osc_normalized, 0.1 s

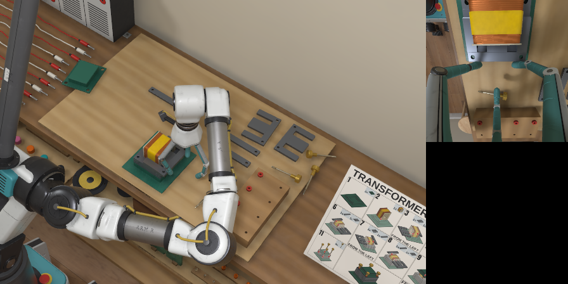R 476 -322 870, 0 0 -100, 87 -50 0, 75, tips 0 -44 199, 38 22 200, -38 22 200. Base. Camera -334 -905 2343, 51 31 -80, 59 -80 6

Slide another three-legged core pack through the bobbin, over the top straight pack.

[0.002, 0.016, -0.001, 0.002, 0.002, 0.006, 0.14, 0.000, 0.000, 0.000, 0.000, 0.000, 0.000, 0.000, 0.000, 0.000, 0.000, 0.000, 0.000]
